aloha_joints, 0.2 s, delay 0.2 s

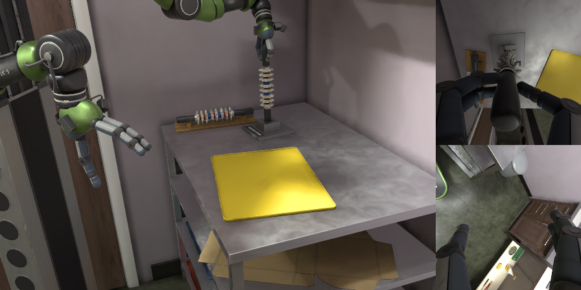R joints 4 -35 141 0 -110 1, 305 -238 1079, 57 -6 -82, 82 -7 57, 126, tips 0 -75 146, 12 74 147, -12 74 147. L joints 53 41 53 37 -110 71, 488 650 1078, 0 0 -100, 43 -90 0, 21, tips 0 19 128, 12 -19 130, -12 -20 129. Torso joints 835. Base. Camera 699 -939 1435, -24 89 -39, 97 22 -7
[0.917, 0.714, 0.921, 0.654, -1.917, 1.237, 0.17, 0.000, 0.019, 0.128, 0.012, -0.019, 0.130, -0.012, -0.020, 0.129, 0.075, -0.618, 2.454, -0.001, -1.924, 0.016, 1.00, 0.000, -0.075, 0.146, 0.012, 0.074, 0.147, -0.012, 0.074, 0.147, 0.835, 0.000, 0.000, 0.000]

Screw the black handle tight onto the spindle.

[0.922, 0.521, 1.253, 0.647, -1.507, 1.974, 0.26, 0.000, 0.026, 0.128, 0.012, -0.025, 0.130, -0.012, -0.026, 0.129, 0.076, -0.618, 2.454, -0.001, -1.924, 0.015, 1.00, 0.000, -0.075, 0.146, 0.012, 0.074, 0.147, -0.012, 0.074, 0.147, 0.835, 0.000, 0.000, 0.000]
